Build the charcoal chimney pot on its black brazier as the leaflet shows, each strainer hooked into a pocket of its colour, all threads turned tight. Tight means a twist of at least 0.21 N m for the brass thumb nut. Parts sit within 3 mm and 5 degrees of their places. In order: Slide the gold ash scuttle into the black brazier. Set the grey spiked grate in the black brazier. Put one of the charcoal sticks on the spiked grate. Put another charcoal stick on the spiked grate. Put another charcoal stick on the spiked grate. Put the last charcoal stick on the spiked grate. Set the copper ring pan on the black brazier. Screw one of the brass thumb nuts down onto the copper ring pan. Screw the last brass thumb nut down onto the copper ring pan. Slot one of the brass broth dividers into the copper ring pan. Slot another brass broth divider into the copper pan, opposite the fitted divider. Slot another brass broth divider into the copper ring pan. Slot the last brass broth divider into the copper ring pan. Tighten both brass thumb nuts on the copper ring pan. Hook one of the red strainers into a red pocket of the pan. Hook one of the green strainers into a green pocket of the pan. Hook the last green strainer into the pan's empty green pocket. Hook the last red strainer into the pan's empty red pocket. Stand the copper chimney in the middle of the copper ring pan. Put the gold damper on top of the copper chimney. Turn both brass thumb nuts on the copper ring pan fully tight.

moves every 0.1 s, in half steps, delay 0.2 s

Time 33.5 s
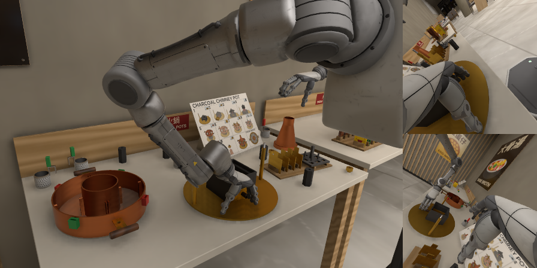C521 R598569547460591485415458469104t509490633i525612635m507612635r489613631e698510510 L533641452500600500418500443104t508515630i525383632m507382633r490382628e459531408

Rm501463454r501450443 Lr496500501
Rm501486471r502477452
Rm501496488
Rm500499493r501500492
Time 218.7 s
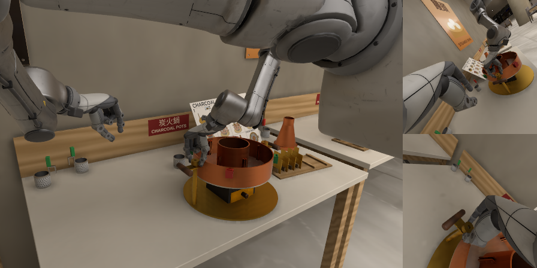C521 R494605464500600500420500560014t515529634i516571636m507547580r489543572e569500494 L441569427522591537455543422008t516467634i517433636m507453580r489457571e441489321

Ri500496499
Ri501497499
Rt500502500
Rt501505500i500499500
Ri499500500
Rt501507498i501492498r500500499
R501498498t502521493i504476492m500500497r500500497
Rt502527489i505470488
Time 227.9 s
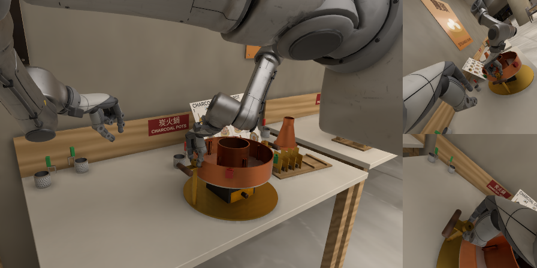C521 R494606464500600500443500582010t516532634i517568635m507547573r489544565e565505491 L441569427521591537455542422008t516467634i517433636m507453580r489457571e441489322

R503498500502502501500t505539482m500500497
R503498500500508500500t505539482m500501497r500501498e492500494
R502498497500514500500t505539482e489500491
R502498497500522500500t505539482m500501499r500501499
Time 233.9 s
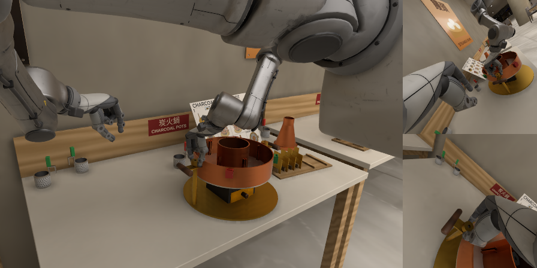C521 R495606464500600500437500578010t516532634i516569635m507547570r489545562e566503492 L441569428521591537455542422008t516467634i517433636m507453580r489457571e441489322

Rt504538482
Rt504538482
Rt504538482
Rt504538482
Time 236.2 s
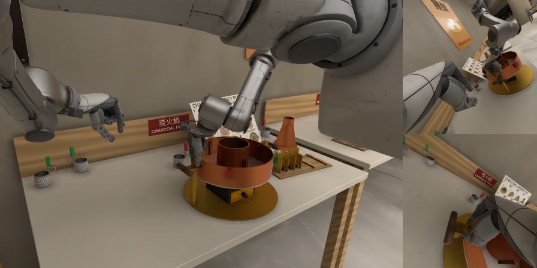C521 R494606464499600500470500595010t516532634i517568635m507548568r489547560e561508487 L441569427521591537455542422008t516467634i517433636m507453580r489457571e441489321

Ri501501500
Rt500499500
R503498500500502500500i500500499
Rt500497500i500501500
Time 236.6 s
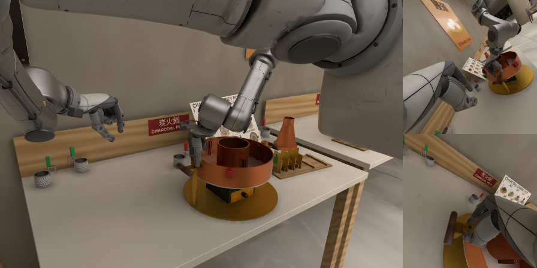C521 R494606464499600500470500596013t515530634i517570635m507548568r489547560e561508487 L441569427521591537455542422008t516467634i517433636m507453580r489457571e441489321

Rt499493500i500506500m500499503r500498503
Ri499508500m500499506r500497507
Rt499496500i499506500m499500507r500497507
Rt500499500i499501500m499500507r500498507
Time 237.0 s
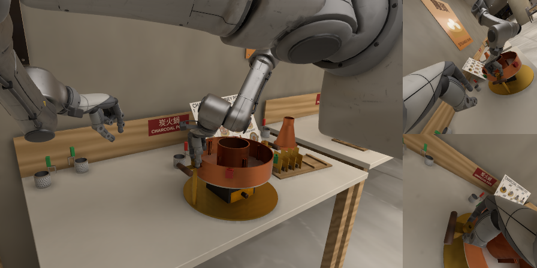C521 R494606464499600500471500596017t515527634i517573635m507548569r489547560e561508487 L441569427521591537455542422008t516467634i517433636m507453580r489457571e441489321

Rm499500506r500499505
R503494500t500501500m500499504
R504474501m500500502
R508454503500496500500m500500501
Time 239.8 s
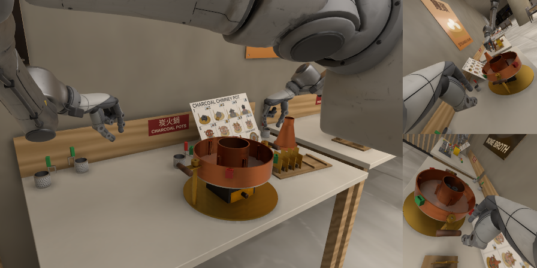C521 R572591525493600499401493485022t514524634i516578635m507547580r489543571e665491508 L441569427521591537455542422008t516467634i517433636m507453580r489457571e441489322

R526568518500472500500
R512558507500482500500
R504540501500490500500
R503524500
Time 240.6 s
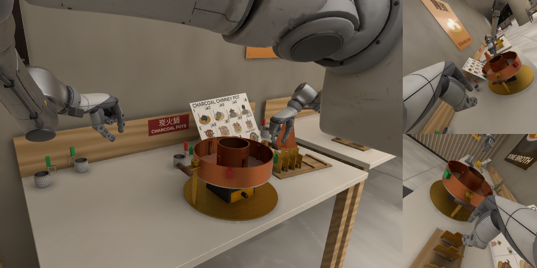C521 R582611533492600496410491457022t514524634i516578635m507547580r489543571e660509509 L441569428521591537455542422008t516467634i517433636m507453580r489457571e441489322

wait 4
R500498497
hold
hold
hold
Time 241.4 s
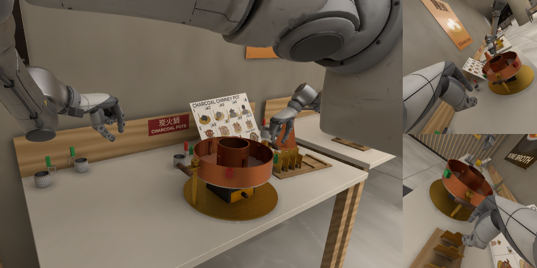C521 R582611533492600497410491458022t514524634i516578635m507547580r489543571e661509509 L441569428521591537455542422008t516467634i517433636m507453580r489457571e441489322

R499522502t500503500i500497500 Le500512500
R495542504t501506500i500493500
R496552502498500499500t501504500i500495500
R498546503t501504500i500495500
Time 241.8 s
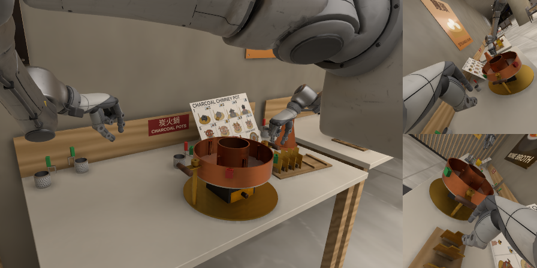C521 R582615533492600497410492458020t514526634i516576635m507547580r489543571e660510509 L441569427521591537455542422008t516467634i517433636m507453580r489457571e441490321

R500544500t500503500i500495500
R501536498
R502520497503500500500t501503500
Rt500508498i501491497m500500499
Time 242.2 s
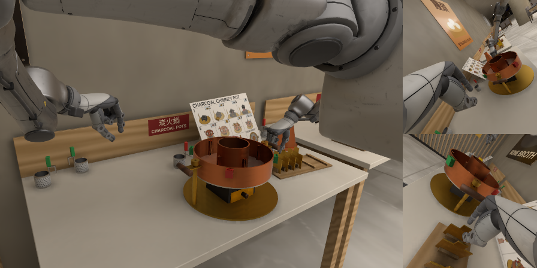C521 R581624534493600496410492458013t515530634i517571636m507547580r489543571e656519509 L441569428521591537455542422008t516467634i517433636m507453580r489457571e441490321

Rt500499500i500499500m500500501
Rt500501500i500498500m500500501
Rt500508498i501492498m500500498r500501498
Rt500499501i500503501m500500499r500500499
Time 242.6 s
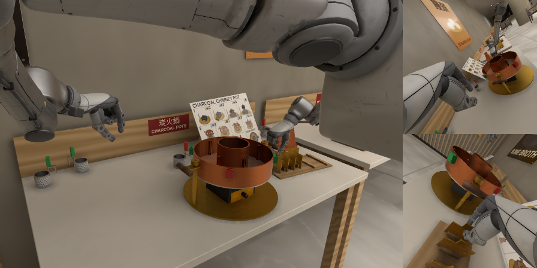C521 R581626534493600497410492458006t516534633i517565635m507547580r489543571e655521508 L441569427521591537455542422008t516467634i517433636m507453580r489457571e441490321

Rt500498501i500501501m500500501r500500501
Rt500498502i500501502m500500502
Rt500504500i500496500m500500501
Ri500494500
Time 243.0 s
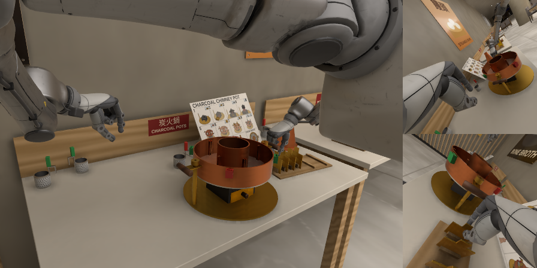C521 R581626534493600497410492458006t516534634i517565636m507547580r489543571e655521508 L441569428521591537455542422008t516467634i517433636m507453580r489457571e441490321

Rt501506500i500494500
Ri501495500
Rt501504500i501495499
Rt500501499i500497499
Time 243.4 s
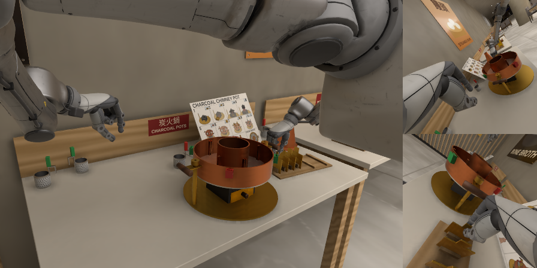C521 R581626534493600497410492458000t517540634i517559636m507547581r489543571e655521508 L441569428521591537455542422008t516467634i517433636m507453580r489457571e441490321

Rt502516494i503483493m500500498r500500498
Rt503530486i506469484m500500496r500500497
Rt505539479i508462476r500500497
Rt505537480i508463477m500500497r500500497
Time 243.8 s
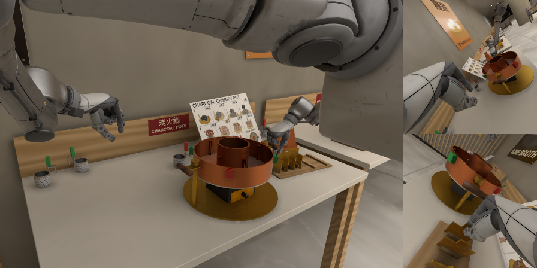C521 R581626534493600497410492458000t517541634i518556636m507547580r489543571e655521508 L441569428521591537455542422008t516467634i517433636m507453580r489457571e441490321

Rt505537480m500500497r500500497
Rt505537480m500500497r500500497
R501492498t505536480m500500497r500500497
R501470498t505536480m500500497r500501497
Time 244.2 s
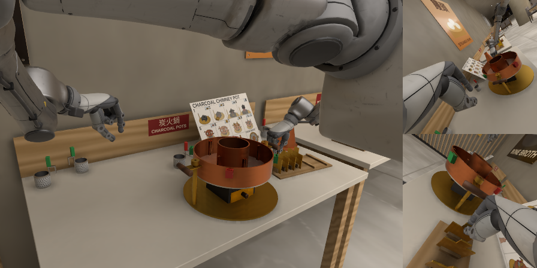C521 R581626534493600497410492458000t517543634i518555635m507547575r489543566e655521508 L441569428521591537455542422008t516467634i517433636m507453580r489457571e441490321

R501444498t505536480m500500497r500501497
R499418494500498500500t504536480m500500497r500501497
R496400489t504536480m500500497r500501498
R491388485500496500500t504536481m500501497
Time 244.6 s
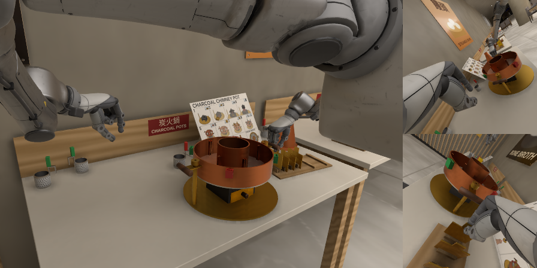C521 R581619534493600497410492458000t517543633i518555635m507547571r489544563e657516509 L441569428521591537455542422008t516467634i517433636m507453580r489457571e441490321

R490388480497496500500t504536481r500502499
R485386473497496500500t504536481
R481390465497496500500t504536480
R477394454500496500500t504536480
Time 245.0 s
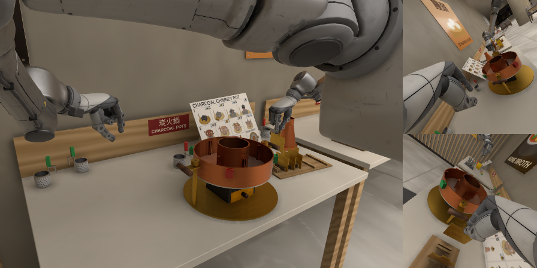C521 R579596530493600497411492455000t517543633i518555635m507548568r489546561e662500509 L441569428521591537455542422008t516467634i517433636m507453580r489457571e441490321

R473400446500496500500t504536480
R468406440497496500500t504536480i508463477e495442494
R465412435497496500500t504536481e489444494
R461420426497496500500t504536481
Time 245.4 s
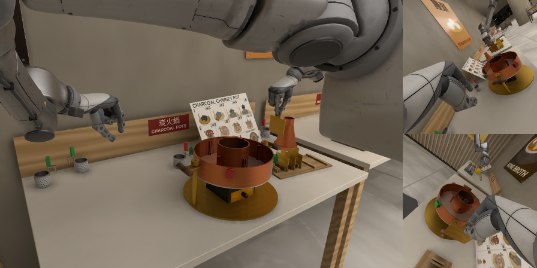C521 R574575520493600497412492453000t517543633i518555635m507548568r489547560e666486507 L441569428521591537455542422008t516467634i517433636m507453580r489457571e441490321

R459428420498494499500t504536481
R455440414t504536481
R450450411499496502500t504536481
R448464404499496502500t504536481
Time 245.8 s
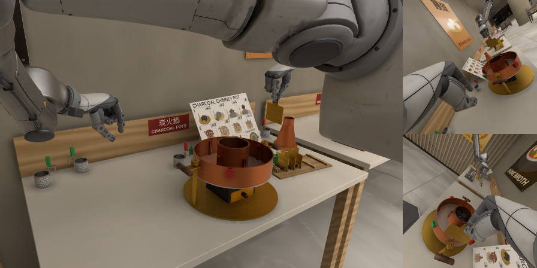C521 R565559505494600496414493450000t517543633i518555635m507548568r489547560e664474505 L441569428521591537455542422008t516467634i517433636m507453580r489457571e441490321

R448478401499496502500t504536481
R448500401499496502500t504536481
R450522405499496502500t504536481
R457550418499496502500t504536481
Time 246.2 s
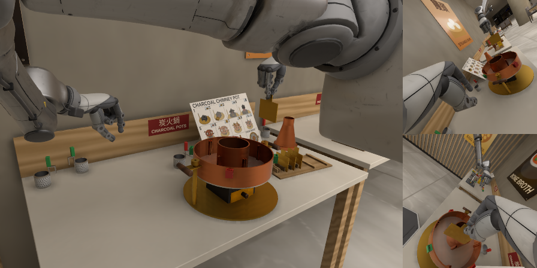C521 R554553485493600496415492448000t517543633i518555635m507548568r489547560e656467506 L441569427521591537455542422008t516467634i517433636m507453580r489457571e441490321

R468574434499496502500t504536481
R479586456499496502500t505536481
R491586475t505536481
R499574489t505536481
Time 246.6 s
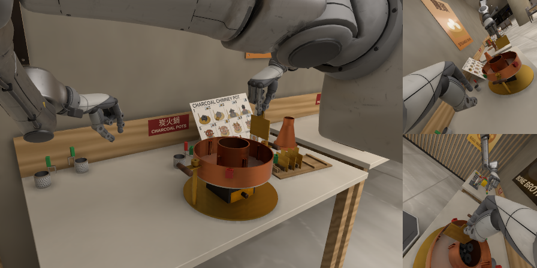C521 R545563470493600495416492446000t517543633i518555635m507548568r489547560e637469510 L441569427521591537455542422008t516467634i517433636m507453580r489457571e441490321

R504558495t505536481
R504538498t505536481
R503524500t505536481
R503512500t505536481
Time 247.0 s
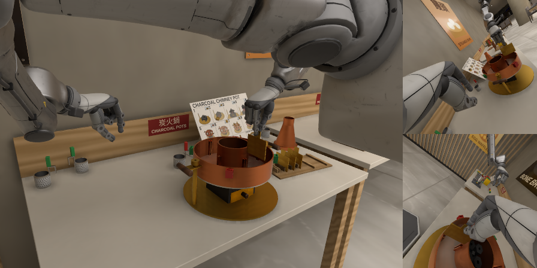C521 R544580466493600495417491445000t517543633i518555635m507548568r489547560e630480514 L441569428521591537455542422008t516467634i517433636m507453580r489457571e441490321

R503504500t505536481
R503500500t505536481
Rt505536481
Rt505536481
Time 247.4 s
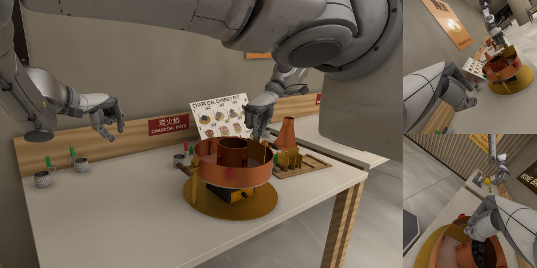C521 R543582466493600495417491445000t517543633i518555635m507548568r489547560e629484514 L441569427521591537455542422008t516467634i517433636m507453580r489457571e441490321

Rt505536481
Rt505536481
Rt505536481
Rt505536481
R506498499t505536481
Rt505536481
Rt505536481
Rt505536481
Rt505536481
R500498503t505536481
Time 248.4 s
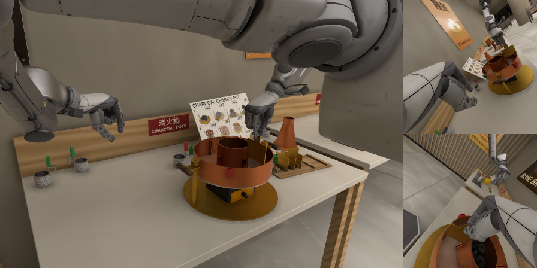C521 R544582466493600495417491445000t517543633i518555635m507548568r489547560e630484514 L441569427521591537455542422008t516467634i517433636m507453580r489457571e441490321

R498496506497502500500t505536481
R497496508496502502500t505536481
R498498506495502504500t505536481
R499502504496502502500t505536481
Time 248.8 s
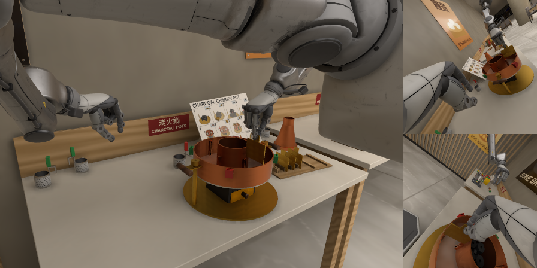C521 R543582467493600494417491446000t517543633i518555635m507548568r489547560e630484514 L441569427521591537455542422008t516467634i517433636m507453580r489457571e441490321

R500506503t505536481
R501508498t505536481
R502508497t505536481
R504508498t505536481
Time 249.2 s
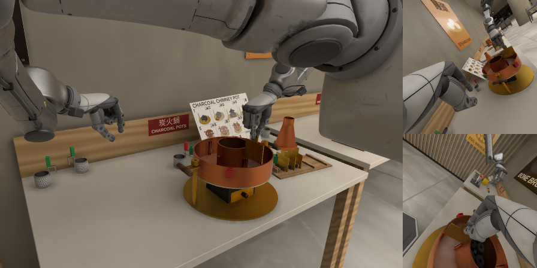C521 R542583468492599492416489447000t517543633i518555635m507548568r489547560e632488515 L441569427521591537455542422008t516467634i517433636m507453580r489457571e441490321

R503510500t505536481
R503510500t505536481
R503510500t505536481
R504506498t505536481
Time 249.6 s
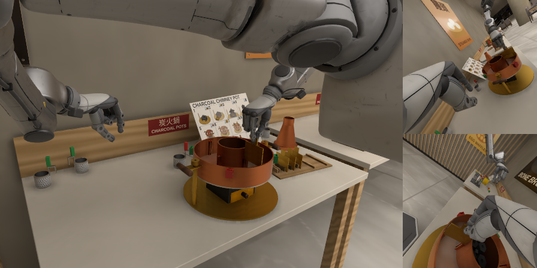C521 R542586468492599492416489447000t517543633i518555635m507548568r489547560e632490515 L441569427521591537455542422008t516467634i517433636m507453580r489457571e441490321

Rt505536481
Rt505536481
Rt505536481
Rt505536481
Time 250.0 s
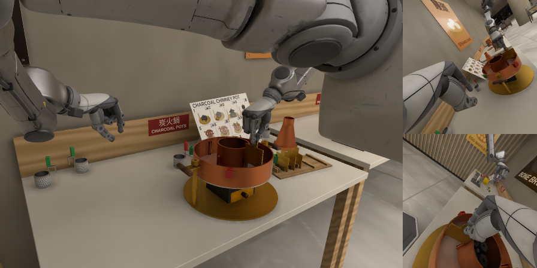C521 R542587468492599492416489447000t517543633i518555635m507548568r489547560e632492515 L441569427521591537455542422008t516467634i517433636m507453580r489457571e441490321

R503508500t505536481
R503524500t505536481
R503538500t505536481
R503544500t505536481
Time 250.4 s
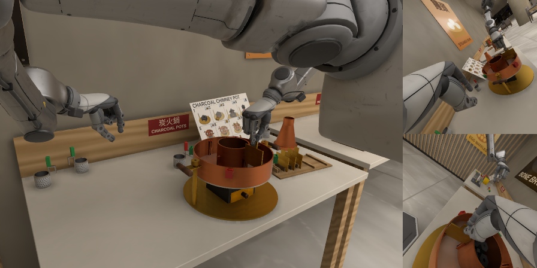C521 R542589468492599492416489447000t517543633i518555635m507548568r489547560e631492515 L441569427521591537455542422008t516467634i517433636m507453580r489457571e441490321

R503540500t505536481
R503534500t505536481
R504522498t505536481
Rt505536481
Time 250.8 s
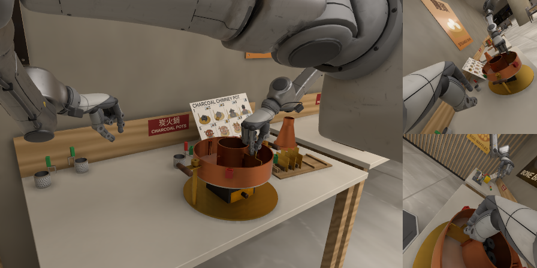C521 R542598468492599491416489447000t517543633i518555635m507548568r489547560e631500515 L441569427521591537455542422008t516467634i517433636m507453580r489457571e441490321

Rt505536481
R503498500t505536481
Rt505536481
Rt503529486i506469483
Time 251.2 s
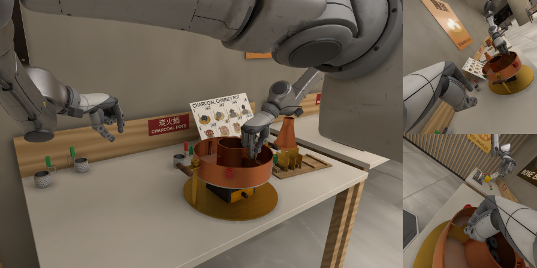C521 R542600468492599492416489447000t517543633i518555635m507548568r489547560e631503515 L441569427521591537455542422008t516467634i517433636m507453580r489457571e441490321

R503500500t501512496i502487495
R503502500t500499500i500501500
R504502498
hold
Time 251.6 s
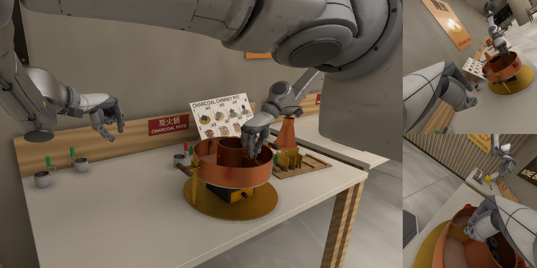C521 R542600468492599492416489447000t517542634i518556636m507548568r489547560e631503515 L441569427521591537455542422008t516467634i517433636m507453580r489457571e441490321

Rt500500499i500500499
R503496500t500498499i500502499
R503480500t499494500i499508499m500500502r500499503
R503464500t499493501i499510500m500500504r500498506
